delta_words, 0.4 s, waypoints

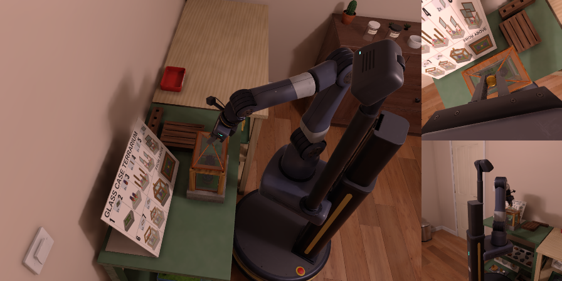R 47 874 740, -39 91 12, 30 0 95, 21. Base. Camera 1143, 4 77 64, 100 -5 0

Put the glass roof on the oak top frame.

R down 8 tipaway 0 close 20 B500500500
